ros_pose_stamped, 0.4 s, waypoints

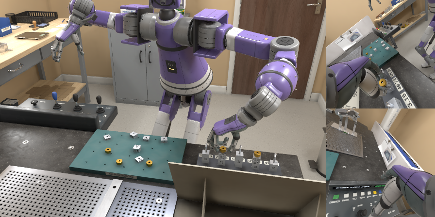R 350 -332 272, 0 0 -100, 95 -30 0, 96, tips 15 -12 123, 21 106 124, 4 106 125, -13 107 122. L 425 405 92, -1 1 -100, -28 96 1, 28, tips 15 -26 124, 23 -68 125, 6 -68 125, -10 -40 65. Camera 1225 640 695, -76 -44 -48, -50 87 -1
right_pose: {position: {x: 0.3503, y: -0.3323, z: 0.2723}, orientation: {x: 0.805, y: 0.593, z: 0.002, w: 0.001}}
right_gripper: {position: 0.0960}
right_thumb: {thumb_x: 0.0150, thumb_y: -0.0120, thumb_z: 0.1231}
right_index: {index_x: 0.0211, index_y: 0.1056, index_z: 0.1242}
right_middle: {middle_x: 0.0040, middle_y: 0.1063, middle_z: 0.1253}
right_ring: {ring_x: -0.0125, ring_y: 0.1067, ring_z: 0.1216}
left_pose: {position: {x: 0.4251, y: 0.4052, z: 0.0923}, orientation: {x: 0.139, y: -0.990, z: -0.004, w: 0.006}}
left_gripper: {position: 0.0276}
left_thumb: {thumb_x: 0.0146, thumb_y: -0.0257, thumb_z: 0.1241}
left_index: {index_x: 0.0232, index_y: -0.0683, index_z: 0.1252}
left_middle: {middle_x: 0.0060, middle_y: -0.0683, middle_z: 0.1250}
left_ring: {ring_x: -0.0098, ring_y: -0.0401, ring_z: 0.0651}

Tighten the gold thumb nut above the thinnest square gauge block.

right_pose: {position: {x: 0.3504, y: -0.3324, z: 0.2723}, orientation: {x: 0.805, y: 0.593, z: 0.002, w: 0.001}}
left_pose: {position: {x: 0.4240, y: 0.4045, z: 0.0918}, orientation: {x: 0.492, y: -0.871, z: -0.003, w: 0.004}}
left_gripper: {position: 0.0277}
left_thumb: {thumb_x: 0.0148, thumb_y: -0.0261, thumb_z: 0.1241}
left_index: {index_x: 0.0233, index_y: -0.0676, index_z: 0.1253}
left_middle: {middle_x: 0.0060, middle_y: -0.0684, middle_z: 0.1249}
left_ring: {ring_x: -0.0098, ring_y: -0.0402, ring_z: 0.0662}
